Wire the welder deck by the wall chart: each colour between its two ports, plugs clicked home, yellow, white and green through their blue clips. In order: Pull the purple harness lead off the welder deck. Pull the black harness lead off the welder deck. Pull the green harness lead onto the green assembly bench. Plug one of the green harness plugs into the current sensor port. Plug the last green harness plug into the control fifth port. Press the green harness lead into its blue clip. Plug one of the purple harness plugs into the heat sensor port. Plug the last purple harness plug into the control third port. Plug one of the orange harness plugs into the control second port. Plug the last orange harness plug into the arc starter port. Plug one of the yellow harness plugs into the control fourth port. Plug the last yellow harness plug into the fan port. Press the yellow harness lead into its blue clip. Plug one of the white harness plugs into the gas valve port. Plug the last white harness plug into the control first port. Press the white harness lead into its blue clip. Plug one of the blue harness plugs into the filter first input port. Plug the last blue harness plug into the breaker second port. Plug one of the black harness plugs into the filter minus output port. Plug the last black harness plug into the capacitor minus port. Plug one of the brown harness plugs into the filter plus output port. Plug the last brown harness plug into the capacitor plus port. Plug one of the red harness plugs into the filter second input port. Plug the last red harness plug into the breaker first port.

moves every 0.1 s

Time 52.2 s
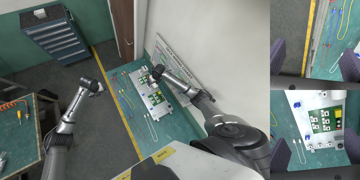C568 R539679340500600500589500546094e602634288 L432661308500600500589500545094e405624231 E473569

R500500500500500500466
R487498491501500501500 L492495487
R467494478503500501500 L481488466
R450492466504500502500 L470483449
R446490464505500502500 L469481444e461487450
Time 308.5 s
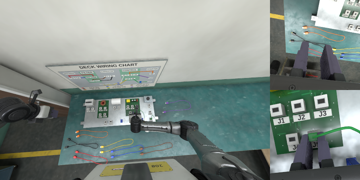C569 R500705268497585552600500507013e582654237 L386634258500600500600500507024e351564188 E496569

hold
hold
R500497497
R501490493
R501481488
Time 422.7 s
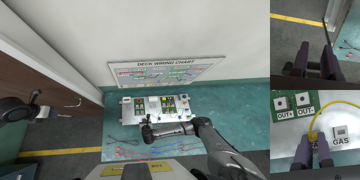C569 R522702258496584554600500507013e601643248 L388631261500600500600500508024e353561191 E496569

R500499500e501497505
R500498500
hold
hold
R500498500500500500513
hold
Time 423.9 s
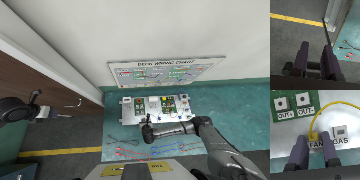C569 R522702258496585553600500507026e601642249 L388631261500600500600500508024e353561191 E496569

R502481490499499500500
R503473487499498500500
R507465488497496500500e512491505
R511459491494492499500e517484513
R518462500489486498500e525473519
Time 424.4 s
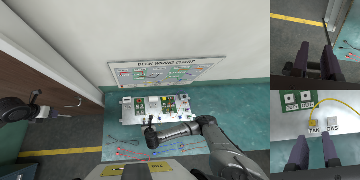C569 R525686252493587548599500514026e607638251 L388631261500600500600500508024e353561191 E496569

R524474507483479496500e534461523
R529486513480475494500e535453526
R530495516480474492500e529453525
R529502516480474490500
R528507516481474488500
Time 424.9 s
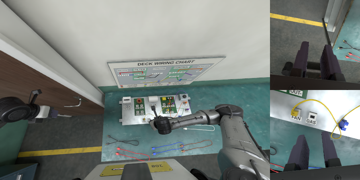C569 R539679258492599514585499553026e621617263 L388631261500600500600500508024e353561190 E496569

R525513516483475487500
R522520514485476487500
R516525509488480489500
R510526505492486491500
R505521502496492494500
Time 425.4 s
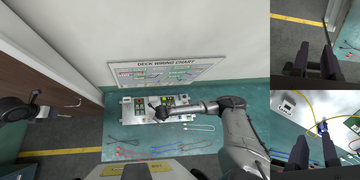C569 R548688264510599491560501580026e618611271 L388631261500600500600500508024e353561191 E496569

R502511501
hold
hold
hold
R497507501502501502493
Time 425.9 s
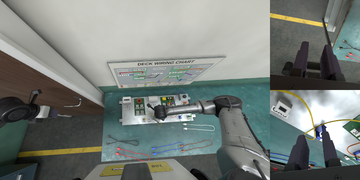C569 R549692264514598490557500582026e617612271 L388631261500600500600500508024e353561191 E496569

R495514503503501505500e499504497
R493522504505502507500e499507495
R492525506506502508500
R493524503506502508500
R496519502505502506500
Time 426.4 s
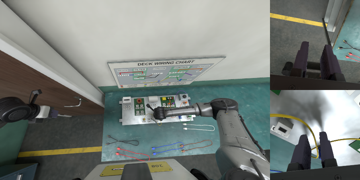C569 R545702266503600498559500581019e616617268 L388631261500600500600500508024e353561191 E496569

R499511501
R500503501501500501500
hold
hold
R500500500500500500481
hold
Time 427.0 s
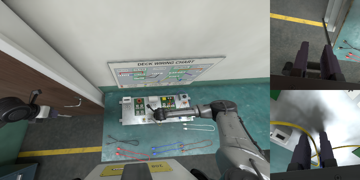C569 R545705267500600500560500580019e616618267 L388631261500600500600500508024e353561191 E496569

hold
hold
hold
hold
hold
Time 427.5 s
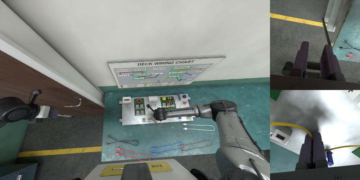C569 R545705267500600500560500580001e616618267 L388631261500600500600500508024e353561191 E496569

hold
R500495499500498500500
R500488499500496500500
R502482498500489500500
R503479497500482500500
R505483495500475500500
